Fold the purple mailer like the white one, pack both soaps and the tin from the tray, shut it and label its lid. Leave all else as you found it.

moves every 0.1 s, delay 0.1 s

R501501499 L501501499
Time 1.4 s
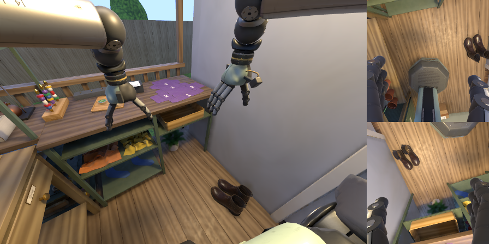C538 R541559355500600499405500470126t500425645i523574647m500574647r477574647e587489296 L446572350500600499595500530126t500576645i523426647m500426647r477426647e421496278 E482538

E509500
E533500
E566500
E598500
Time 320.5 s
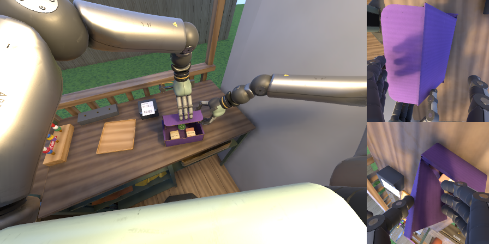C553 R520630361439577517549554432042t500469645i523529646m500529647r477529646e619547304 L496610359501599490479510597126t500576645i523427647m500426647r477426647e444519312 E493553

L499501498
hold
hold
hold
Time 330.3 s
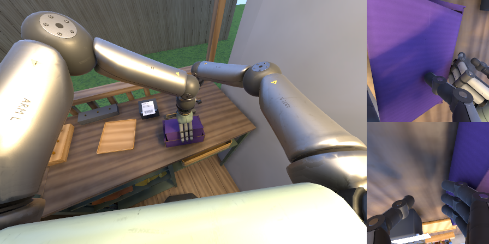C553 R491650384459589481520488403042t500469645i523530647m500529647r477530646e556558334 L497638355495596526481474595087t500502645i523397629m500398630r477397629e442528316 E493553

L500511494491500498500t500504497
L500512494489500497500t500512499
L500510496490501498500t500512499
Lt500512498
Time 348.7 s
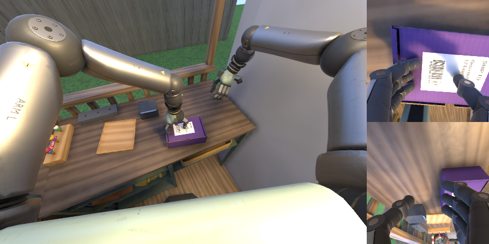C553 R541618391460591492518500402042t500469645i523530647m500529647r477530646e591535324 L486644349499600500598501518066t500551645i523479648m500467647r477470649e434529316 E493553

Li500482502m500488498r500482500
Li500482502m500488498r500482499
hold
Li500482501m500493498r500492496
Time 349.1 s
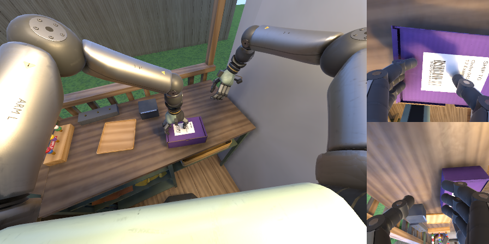C553 R541618391460591492518500402042t500469645i523530647m500529647r477530646e591535324 L486644350498600500598502518078t500549645i523472648m500453645r477453649e435529316 E493553

Lt500499500i500482500m500495499r500494496
L497505498r500494496
L497498498i500482500r500499499
L499492498i500482499e499489496
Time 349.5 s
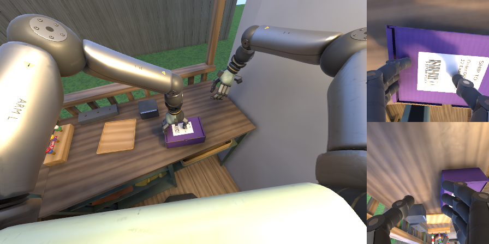C553 R541618391460591492518500402042t500469645i523530647m500529647r477530646e591535324 L486644349498600501598502518085t500549645i523463648m500446643r477445646e435529316 E493553

L509489500500500498500t500501500i500485497m500500501r500502501
L519492501i500492498m500500502r500502501
L524498501500500499500t500502500i500498499
L523504501i500502500m500500502r500501501
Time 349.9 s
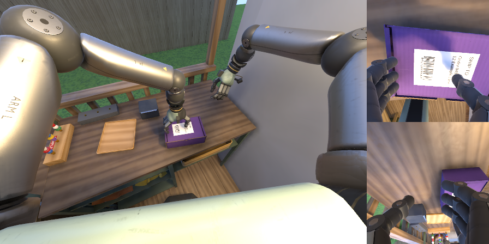C553 R541617391460591492518500402042t500469645i523530647m500529647r477530646e592535324 L490640350499600500598501518086t500549645i523443646m500446644r477445646e438526315 E493553

L513508501500500499500
L503509500
L499509499
L499507498
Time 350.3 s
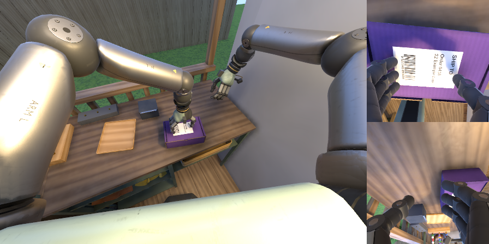C553 R541618391460591492518500402042t500469645i523530647m500529647r477530646e591535323 L496642350500600500598500518087t500550645i523445646m500445646r477446647e442529316 E493553

L499504499
L499503499i500501501
Li500502502
Li500503502
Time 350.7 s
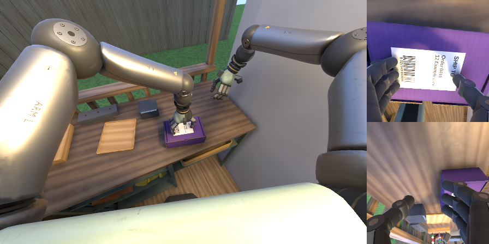C553 R541617391460591492518500402042t500469645i523530647m500529647r477530646e592535324 L496644350500600500598500518087t500550645i523445646m500445646r477446647e443530317 E493553

Li500505502
Li500506501
R500498499t500498500i500502500m500502500r500502500 L499501499t500507500i500499500m500499501r500499500
R505489500t500494500i500505500m500506500r500505500 L499493499t500511500i500495499m500495501r500495500
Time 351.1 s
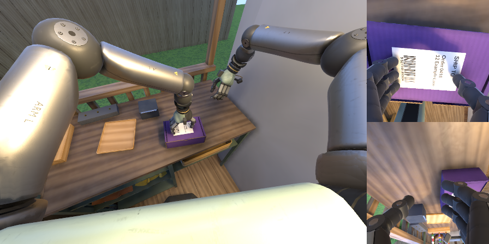C553 R541617391460591492518500402042t500469645i523530647m500529647r477530646e591535324 L496644350499600500598501518087t500550645i523446647m500445646r477446647e443530316 E493553

R509482500t500491500i500508500m500509500r500509500 L498483499t500513500i500489499m500492501r500492500
R506486499t500489500i500511500m500511500r500511500 L495471498t500513499i500488499m500490500r500489500
Rt500488500i500512500m500512500r500512500 L490466495500499499500t500511500i500490500m500491500r500490500
Rt500487500i500512500m500512500r500512500 L481467493501495499500i500495500
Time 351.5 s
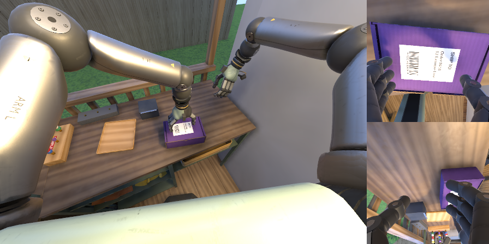C553 R544612392460591492518500402060t500460645i523539647m500539647r477539647e592532323 L495634350500600500598500518110t500564645i523435646m500436647r477436647e441525315 E493553

Rt500487500i500512500m500512500r500512500 L472472491501490498500t500505500
Rt500487500i500512500m500512500r500512500 L464480487502484496500t500502500
R499500498t500489500i500510500m500511500r500510500 L457487484502479496500e447487484
Rm500507500r500507500 L455490482502477496500e446490481
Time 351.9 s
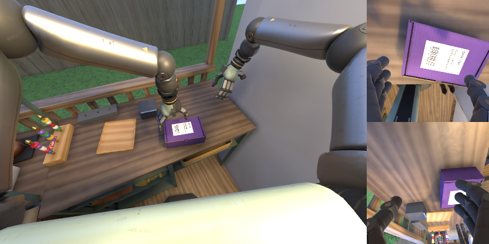C553 R544612392460591492518500402089t500446645i523553647m500553647r477553647e591532323 L482623346504600503593495537120t500570645i523432647m500432647r477432647e425517310 E493553

L456490483503477496500e448493478
L456489483503477496500e448494474
L456490483502477496500e450496470
L455490483502478495500e452498466
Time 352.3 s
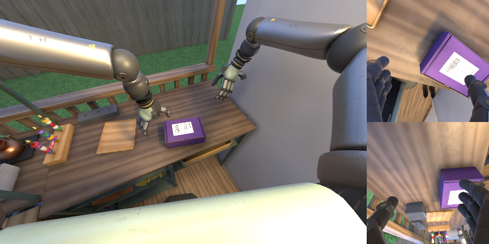C553 R544612392460591492518500402098t500441645i523557647m500558647r477558647e592532323 L463618339508599510574487566121t500570645i523432647m500432647r477432647e401515301 E493553

L460491484502480496500
L477495490501488498500
hold
hold
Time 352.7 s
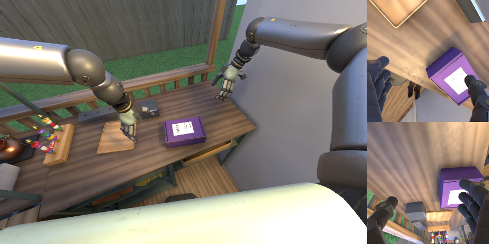C553 R544612392460591492518500402099t500441645i523557647m500558647r477558647e593532323 L450615334511598515555482581121t500570645i523432647m500432647r477432647e385515289 E493553

hold
L500501499
hold
R498500497 L498500498
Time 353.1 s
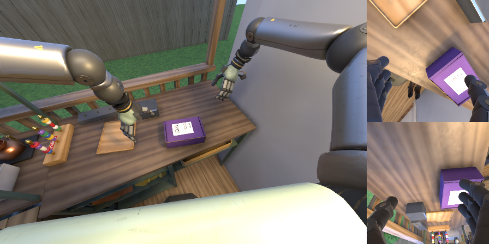C553 R544612392460591492518500402099t500441645i523557647m500558647r477558647e592532323 L450615334510598514556483581121t500570645i523432647m500432647r477432647e384515289 E493553

hold
hold
hold
R500500498
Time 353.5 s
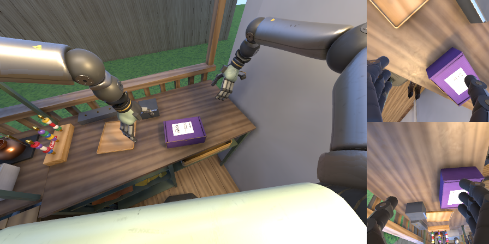C553 R544612392460591492518500402099t500441645i523557647m500558647r477558647e592532323 L450615334510598514556483581121t500570645i523432647m500432647r477432647e384515289 E493553

hold
hold
hold
hold
hold
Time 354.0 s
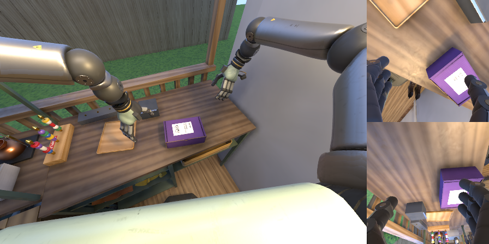C553 R544612391460591492518500402099t500441645i523557647m500558647r477558647e592532323 L450615334510598514556483581121t500570645i523432647m500432647r477432647e384515289 E493553

hold
hold
hold
hold
